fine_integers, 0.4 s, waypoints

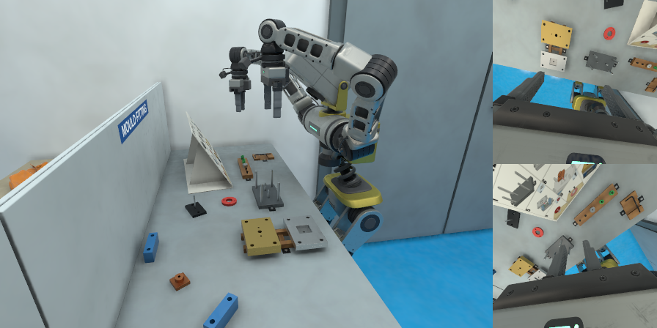R 385 -139 328, 0 0 -100, -48 -88 0, 31. L 334 228 394, 0 0 -100, 0 -100 0, 110. Base. Camera 524 1054 568, -12 -92 -38, -99 14 -3
38518,-13942,32828,-30399,7803,-32,3075,33364,22766,39378,31401,12,6,11000,0,0,0

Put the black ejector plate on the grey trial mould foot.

37435,-20246,21346,-27625,14873,-38,3075,33348,22762,39390,31409,11,8,11000,-26,-1,1
